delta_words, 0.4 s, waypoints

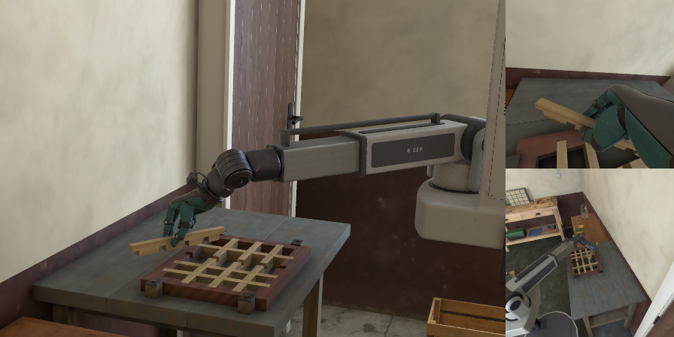R -172 529 1598, -32 92 -24, -60 0 80, 13, tips 15 32 122, 23 60 122, 6 61 122, -8 28 65, -17 31 57. Base. Camera 614, 1 22 98, 100 -3 0

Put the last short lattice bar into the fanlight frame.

R right 61 down 1 away 16 cw 26 tipright 1 close 13t502515495i500493498m499494497r500500499l501500501 B500500500
